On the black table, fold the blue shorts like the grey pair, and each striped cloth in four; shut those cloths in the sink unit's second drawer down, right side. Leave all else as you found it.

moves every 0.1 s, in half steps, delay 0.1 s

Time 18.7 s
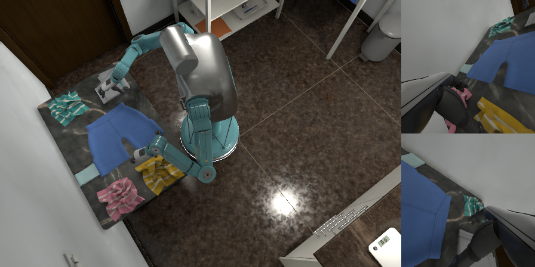C569 R361889466500600500402500482096t515488623i521606624m504606625e403868537 L415884366500600500598500518096t515512623i521394624m504394625e495875344

hold
B499497505
B496490516
B493481532
B490472546
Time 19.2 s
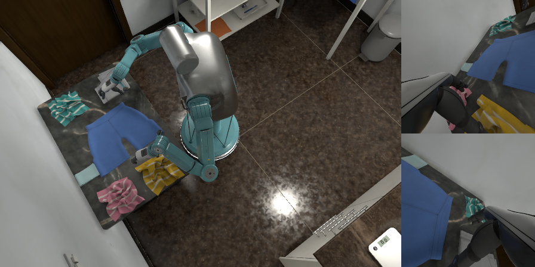C569 R362889464500600500402500478096t515488623i521606624m504606625e401868537 L419884366500600500598500521096t515512623i521394624m504394625e498875346

B487466557
B486461564
B486459568
B487460567
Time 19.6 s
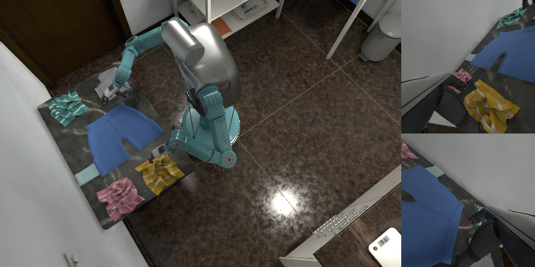C569 R367889455500600500408500461096t515488623i521606624m504606625e394868534 L442884370500600500592500539096t515512623i521394624m504394625e521875362

B487463562
B489468553
B491475541
B494484527
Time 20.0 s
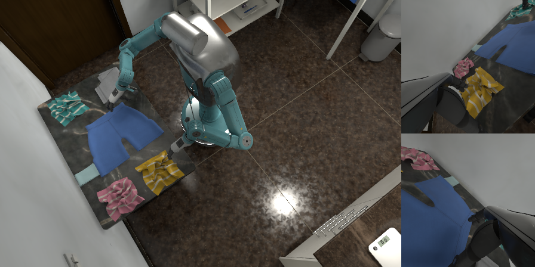C569 R374889448500600500417500445096t515488623i521606624m504606625e385868529 L463884377499600500584500555096t515512623i521394624m504394625e543875385

B498494512
hold
hold
hold
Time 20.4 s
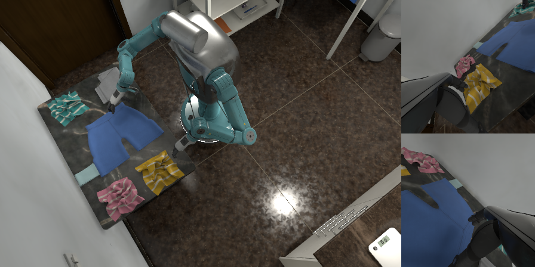C569 R375889446500600500419500442096t515488623i521606624m504606625e383868528 L466884378500600500582500558096t515512623i521394624m504394625e548875392

hold
hold
R495502504t500502501i500498501m500498500 L486500505t500498501i500502501m500502500
R493504508t500507501i500493501m500492500 L473500514500502500500t500493501i500507501m500508500
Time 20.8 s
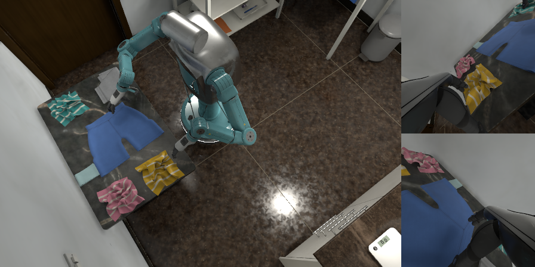C569 R375889446500600500418500442096t515488623i521606624m504606625e383868528 L466884378500600500582500558096t515512623i521394624m504394625e548875392

R491506512500498500500t500511501i500489501m500488500 L465502517t500489501i500511501m500512500
R491506512t500512501i500487500m500488500 L464504515500502500500t500488500i500513500m500512500
R490506513500498500500t500512500i500489500m500488500 L464506518500504500500t500488500i500511500m500512500
R490508513t500512500i500489500m500488500 L460506521t500488500i500511500m500512500
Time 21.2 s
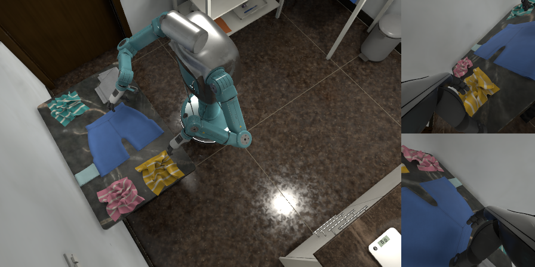C569 R373890449500600500419500441078t515500625i521592625m504594625e383868531 L459885382500600500583500556078t515500624i521408625m504406625e541874388

R490510513500498500500t500511500i500488500m500488500 L457508523500502500500t500487500i500512500m500512500
R488510514500498500500t500512500i500488500m500488500 L455510527500504500500t500487500i500512500m500512500
R489512516500498500500t500511500i500488500m500488500 L455512530t500489500i500512500m500512500
R489514516500496500500t500510500i500495500m500495500 L455516533501504502500t500491500i500505500m500505500
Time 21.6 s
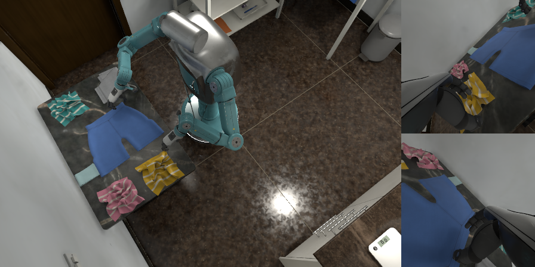C569 R371892452500600500420500440050t515514625i521578625m504579625e383869535 L449887387500600500584500554049t515485624i521422625m504421625e531877387

R489516516t500502500i500495500m500495500 L456518534t500498500i500505500m500505500
R489516516500498500500t500503500i500498500 L457518536500504500500t500498500i500502500
R489518516500498500500i500497500m500498500 L461520538498504501500i500503500
R488518514t501511498i500492499m500496499 L465522540t501489498i500508498m500504499
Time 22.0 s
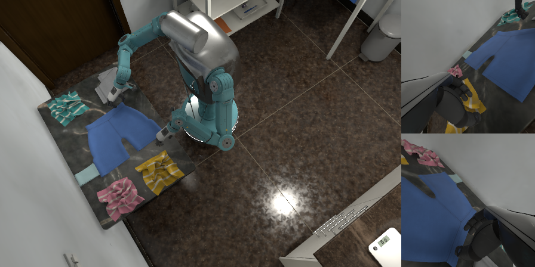C569 R369896455500600500421500438038t515520625i521572626m504573625e383870540 L440891395500600500585500552038t515480624i521428625m504427625e520881389

R490518513500498500500t500502500i500499500m500499500 L468524540500502500500t500499500i500501500m500501500
R491520512i500502500 L471524541i500498500
R493520511 L474526538t499504501
R495520509i500502500 L477528536m500499500
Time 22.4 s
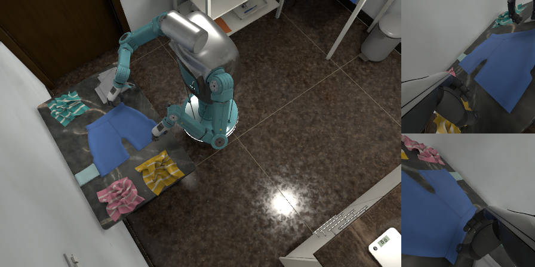C569 R367900458500600500422500437033t515523624i521571625m504571625e383871544 L433896404500600500586500551033t515477624i521429625m504429625e513885393

R495520509t500499500 L480530533
R493518508 L483528531
R495516506 L487526528
R498516507 L488526527
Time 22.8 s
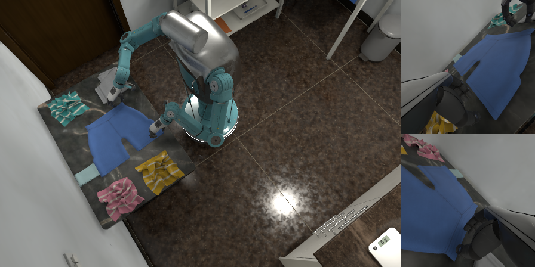C569 R365904460500600500422500437035t515522625i521572625m504571625e384872547 L429902411500600500586500551035t515478624i521428625m504428625e509889397

R496516505 L490526526
R498514504 L493522523
R500508503 L495512514
hold
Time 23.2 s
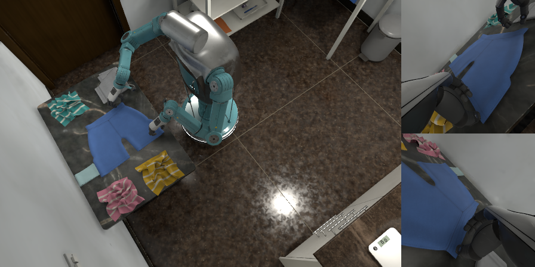C569 R365907461500600500422500437035t515522625i521572625m504571625e385873548 L427907416500600500586500551035t515478624i521428625m504428625e507892401

hold
L500500500
hold
R499504498 L499506498
R500510497 L499510498
R500516497 L496516498
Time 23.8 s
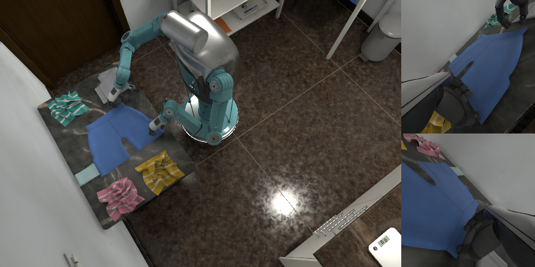C569 R365908461500600500422500437035t515522625i521572625m504571625e385873548 L427908416500600500586500551035t515478624i521428625m504428625e507892402

R500518497 L496518498
R500520497 L496518498
R502518496499500498500 L498518497
R502516499 L496516498
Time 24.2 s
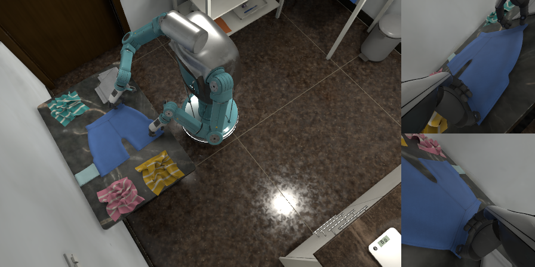C569 R365912460500600500422500437035t515522625i521572625m504571625e386875548 L426912416500600500586500551035t515478624i521428625m504428625e509893402

R502512499 L497514500
R500508500
L500502500
hold
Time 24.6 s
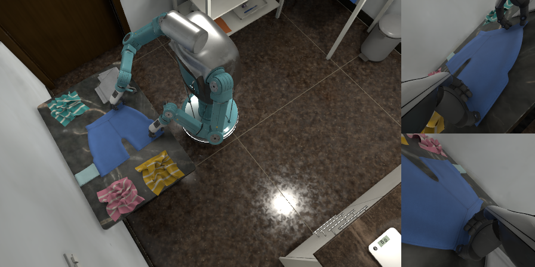C569 R365914460501600500422500437035t515522625i521572625m504571625e387876548 L426914416500600500586500551035t515478624i521428625m504428625e510893403

hold
L500502500
R500502500 L500504500
R500506500 L500506500
R500508500 L500508500
R500506500 L500508500
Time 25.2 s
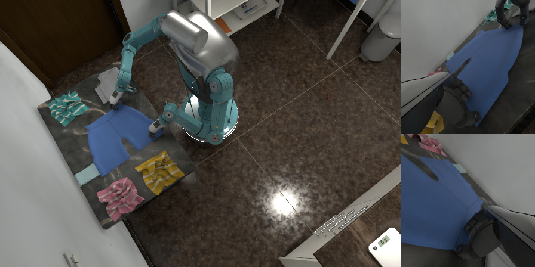C569 R365915460500600500422500437035t515522625i521572625m504571625e387876548 L426915416500600500586500551035t515478624i521428625m504428625e510893403

R500506500 L500506500
R500506500 L500506500
R500508500 L500506500
R500508500 L499508498
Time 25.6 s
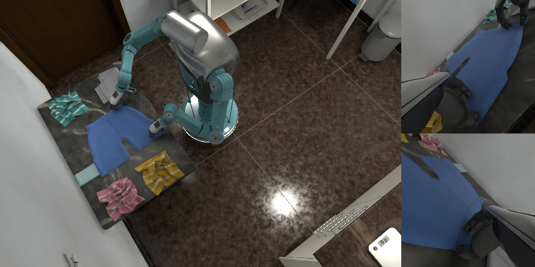C569 R365916460500600500422500437035t515522625i521572625m504571625e387877548 L426916416500600500586500551035t515478624i521428625m504428625e511894403

Rm500501500 L500508500
L500508500
R500508500
hold
Ri500501501m500502501 Li500500501m500499501
hold
Ri500502501
Lt501499500
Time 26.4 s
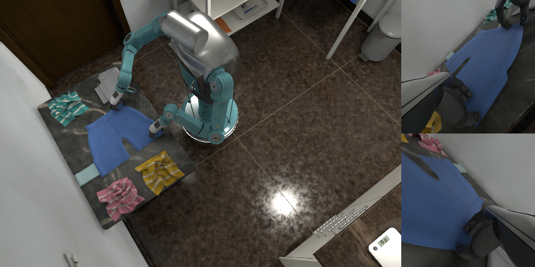C569 R365916460500600499422499437035t515522624i521571626m504571625e387877548 L425916416499600500586501551035t515479625i521429626m504429625e511894403

L502508499i500499500
Rm500502501
Ri501503500 Li501498500
hold
Rt500501500i501500500m500501501 Lt500498499i501500500m499500500
Rt500505500i500495500m500495500 Lt500494500i500505500m500505500
Lt500495500
Rt500505500i500495500m500495500 Li500505500m500505500
R503506500t500505500i500495500m500495500 Lt500496500i500505500m500505500
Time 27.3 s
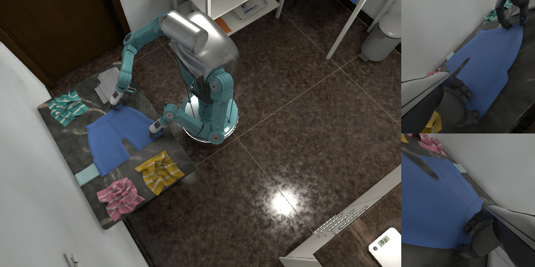C569 R365916459500600499422499437029t515525625i521568625m504568625e387877548 L425916415499600500586501551028t515475624i521431625m504432625e511894403

Rt500505500i500495500m500495500 Lt500496500i500505500m500505500
R501508502t500505500i500494500m500495500 Lt500496500i500505500m500505500
Rt500505500i500494500m500495500 Lt500496500i500505500m500505500
Rt500506500i500494500m500495500 Lt500495500i500506500m500505500
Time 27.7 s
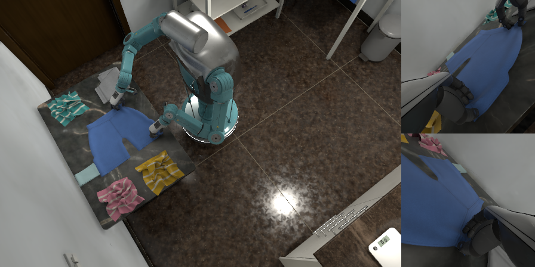C569 R365916459500600499422499437019t515529625i521563626m504563625e387877548 L425916415499600500586501551020t515471624i521436626m504437625e511894403

Rt499506500i500494500m500495500 Lt500495500i500506500m500505500
Rt499506500i500494500m500495500 Lt500495500i500506500m500505500
Rt499507499i500493499m500495500 Lt500495500i500506500m500505500
Rt499507499i500493499m500495500 Lt500494500i500507500m500505500
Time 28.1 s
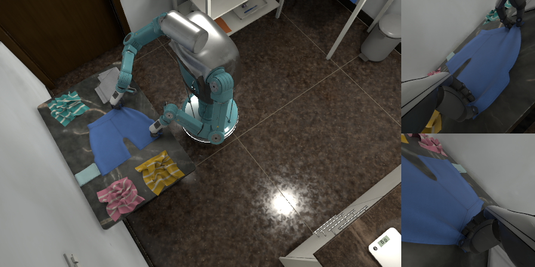C569 R365916459500600499422499437009t516534625i521557626m504558625e387877548 L425916415499600500586501551010t515467625i521442626m504442625e511894403

Rt499508499m500495500 L501508502t500494500i500507499m500506500
Rt500503499i500498499m500494500 Lt500493499i500509498m500506499
Rm500494499 L503508500t500495499i499505498m500506499
Rt500513496i499492497m500496498 Lt500494498m500502499
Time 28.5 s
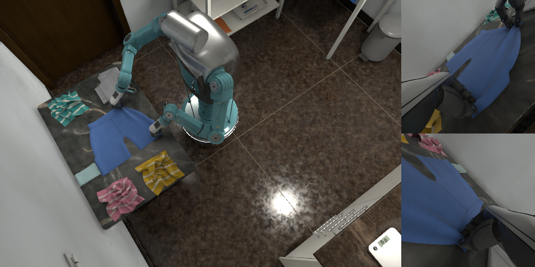C569 R365916459500600499422499437004t516535626i522555626m504554626e387877548 L425916416499600500586501551003t516464626i522447627m504447626e511894403

Rt502528489i498483493m500493495 Lt501479493i498513495m500506497
R501508502t504540481i497475488m500489493 Lt503465485i498521490m501511494
Rt505541479i497473487m501487493 Lt505457478i497526486m501514492
R500508503t505540479
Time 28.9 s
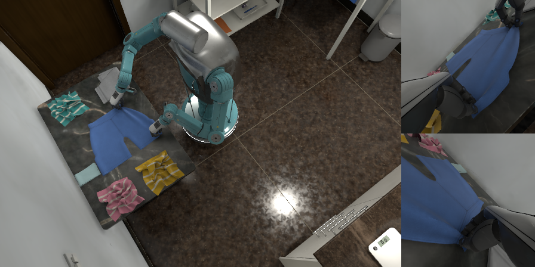C569 R365916459500600499422500437002t515537625i521554626m503553625e387877548 L425916416499600500586501551001t515464626i521449626m504448626e511894403

hold
hold
Li497528485m503511494
hold
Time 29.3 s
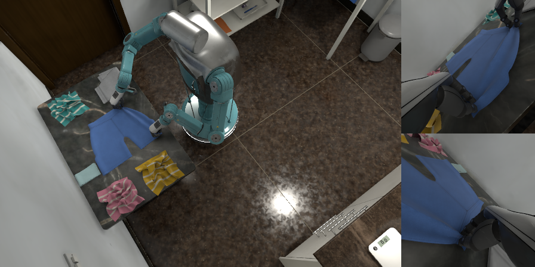C569 R365916459500600499422500437001t517537625i522552626m509553626e387877548 L425916416500600500586500551000t516462625i521448626m502450624e511894403

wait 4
L500508500
hold
hold
hold
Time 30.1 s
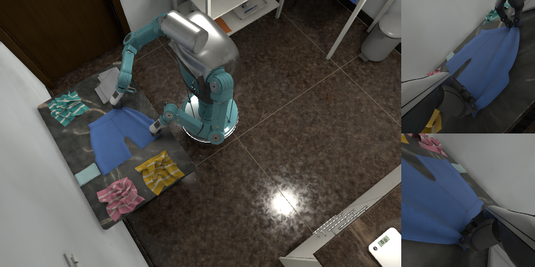C569 R365916459500600499422500437001t517537625i522552626m509553626e387877548 L425916416500600500586500551000t516462625i521448626m505450624e511894403

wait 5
R500500503 L500496500
R498492501 L499486498
R498484501503500500500 L498474497
R497478500 L498468497
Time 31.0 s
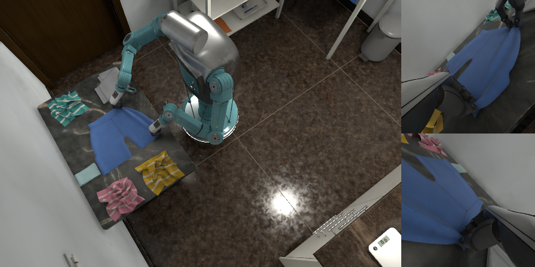C569 R365915460501600500422500437001t517537625i522552626m509553626e387877548 L425914415500600500586500551000t516462625i521448626m505450624e510894403

R496474498 L495464496
R496474498 L492462493502500499500
R495474496 L490460490
R494476495 L487458490
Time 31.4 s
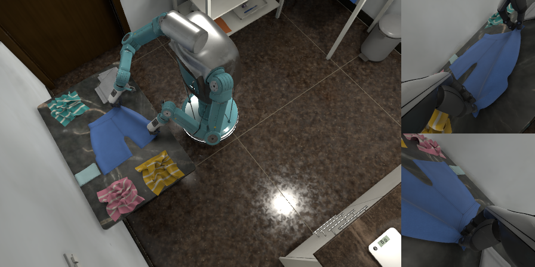C569 R364909459500600501422500437001t517537625i522552626m509553626e386875547 L424906414500600501586499551000t516462625i521448626m505450624e506892402

R494478495 L485460487
R492478493 L482464486
R492480493 L482470486
R492486493 L483472485
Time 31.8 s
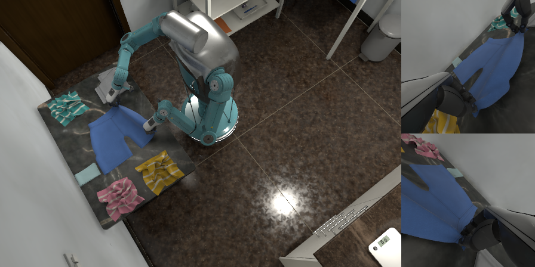C569 R363904458500600500422500437001t517537625i522552626m509553626e384873545 L420898412501600501586499551000t516462625i521448626m505450624e499889400

R492490493 L483476485
R494490495 L486482488
R498494497 L491490495
R499498498
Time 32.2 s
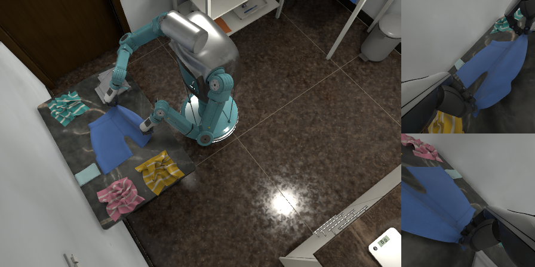C569 R361902457500600501422500437001t517537625i522552626m509553626e384872543 L417893409501600501586499551000t516462625i521448626m505450624e494886399

hold
hold
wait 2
R500500500502500499500 L490492490
R499498498502500496500 L478484482502500499500
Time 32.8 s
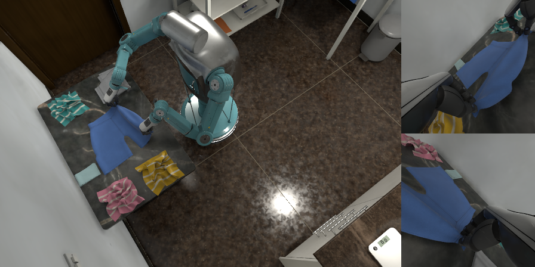C569 R361902457500600501422501437001t517537625i522552626m509553626e384871543 L417893409501600501586499551000t516462625i521448626m505450624e494886399

R498496497504500495500 L470478475504500495500
R498496497504500495500 L465476471504500495500
R500496497504500495500 L461474470504500495500
R500496497504500495500 L461472470504500495500
